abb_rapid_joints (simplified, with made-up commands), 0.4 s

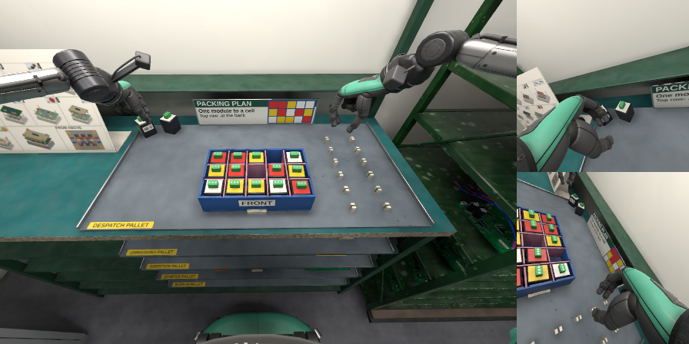R joints 113 62 -107 96 103 -51 -9, 556 -230 162, 0 0 -100, 76 65 0, 25, tips 15 26 125, 24 67 126, 6 66 126, -10 40 66, -21 40 59. L joints 111 62 -112 99 51 -57 88, 623 318 151, 26 -12 -96, -84 -52 -16, 25, tips 15 -27 124, 24 -67 125, 7 -67 125, -10 -40 66, -21 -39 60. Torso joints 271. Base. Head -1 43. Camera 124 -1 462, 66 -1 -75, -1 -100 0
T_ROB_R: MoveAbsJ [112.8,61.6,-107.5,96.3,103.3,-50.5,-9.0], v10, fine, tool0;
T_ROB_R: g_MoveTo 25.2;
T_ROB_R: Set_thumb [15.0,26.4,124.7];
T_ROB_R: Set_index [23.6,66.7,125.8];
T_ROB_R: Set_middle [5.9,66.4,125.5];
T_ROB_R: Set_ring [-10.1,39.8,66.0];
T_ROB_R: Set_little [-21.3,39.5,59.4];
T_ROB_L: MoveAbsJ [111.3,61.7,-111.6,99.2,51.5,-56.9,88.1], v10, fine, tool0;
T_ROB_L: g_MoveTo 24.7;
T_ROB_L: Set_thumb [15.5,-27.1,124.4];
T_ROB_L: Set_index [24.2,-66.5,124.9];
T_ROB_L: Set_middle [6.9,-67.0,125.1];
T_ROB_L: Set_ring [-9.6,-40.3,65.6];
T_ROB_L: Set_little [-21.4,-39.0,59.7];
Set_torso [270.8];
Set_base [0.0,0.0,0.0];
Set_head [-0.7,42.9];

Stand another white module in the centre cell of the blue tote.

T_ROB_R: MoveAbsJ [113.0,61.6,-107.3,96.3,103.4,-50.7,-9.0], v10, fine, tool0;
T_ROB_R: Set_thumb [15.2,26.2,124.7];
T_ROB_R: Set_index [23.6,66.8,125.8];
T_ROB_R: Set_middle [5.8,66.5,125.5];
T_ROB_R: Set_ring [-10.2,40.2,66.2];
T_ROB_R: Set_little [-21.0,39.6,59.5];
T_ROB_L: MoveAbsJ [108.3,60.0,-112.4,86.2,47.6,-50.8,95.3], v300, fine, tool0;
T_ROB_L: g_MoveTo 24.6;
T_ROB_L: Set_thumb [15.6,-27.2,124.4];
T_ROB_L: Set_middle [7.0,-66.4,125.5];
T_ROB_L: Set_ring [-9.6,-39.9,66.0];
T_ROB_L: Set_little [-21.3,-39.0,59.7];
Set_torso [269.1];
